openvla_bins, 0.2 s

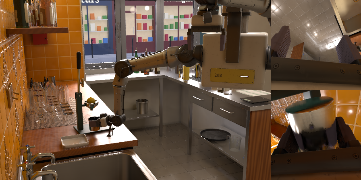R -262 203 1875, -92 12 36, -33 22 -92, 73. L 240 -147 998, 2 98 22, -92 -7 39, 94. Camera 684, -2 -98 -22

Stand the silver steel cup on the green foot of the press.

119 122 156 128 152 136 170 128 128 128 128 128 128 255
